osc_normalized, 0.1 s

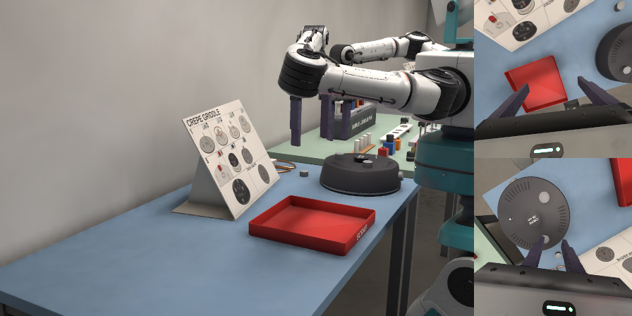R 454 -59 160, 1 0 -100, 39 92 1, 45. L 365 234 216, 0 0 -100, 0 -100 0, 128. Base. Camera -369 1374 502, 64 -73 -25, -75 -66 0

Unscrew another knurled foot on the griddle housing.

[-0.156, 0.006, -0.016, -0.003, -0.004, -0.215, 0.30, 0.000, 0.000, 0.000, 0.000, 0.000, 0.000, -1.00, 0.000, 0.000, 0.000]
